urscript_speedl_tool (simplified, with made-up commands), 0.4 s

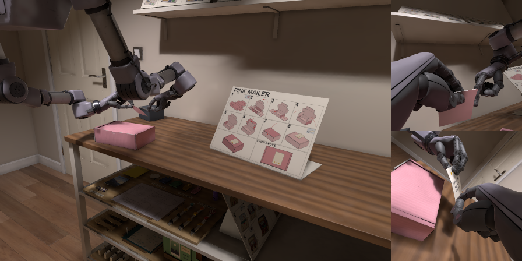R -167 294 1216, -19 97 14, -79 -24 56, 0, tips 33 78 95, 26 110 121, 5 40 64, -11 38 59, -27 36 55. L -305 253 1233, 92 38 9, -32 87 -38, 0, tips 16 -42 124, 21 -54 125, 5 -54 125, -12 -43 56, -28 -40 51. Base. Camera 1217, 1 29 96, 100 -2 0

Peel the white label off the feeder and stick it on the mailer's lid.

right: speedl(in_tool([0.000, 0.000, 0.000, 0.00, 0.00, 0.00]), a=5)
right: rq_move(255)
right: set_thumb([0.000, 0.000, 0.000])
right: set_index([0.000, 0.000, 0.000])
right: set_middle([0.000, 0.000, 0.000])
right: set_ring([0.000, 0.000, 0.000])
right: set_little([0.000, 0.000, 0.000])
left: speedl(in_tool([0.000, 0.000, 0.000, 0.00, 0.00, 0.00]), a=5)
left: rq_move(255)
left: set_thumb([0.000, 0.000, 0.000])
left: set_index([0.000, 0.000, 0.000])
left: set_middle([0.000, 0.000, 0.000])
left: set_ring([0.000, 0.000, 0.000])
left: set_little([0.000, 0.000, 0.000])
set_base([-0.102, -0.238, 0.462])
